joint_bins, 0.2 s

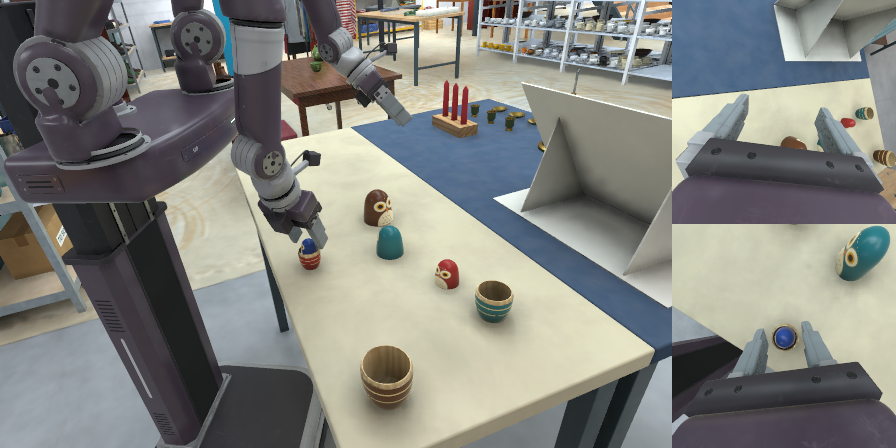R joints -13 27 54 109 137 31 -16, 307 -51 66, 14 39 -91, 94 -34 0, 49. L joints 21 6 58 99 -49 -30 -135, 480 257 195, 66 -15 -73, 12 -95 30, 94. Torso joints 838. Base. Camera 509 -697 487, -19 84 -51, 98 16 -10

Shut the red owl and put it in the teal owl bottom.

130 122 116 136 119 121 142 164 128 128 128 128 128 128 128 255 128 128 128 128
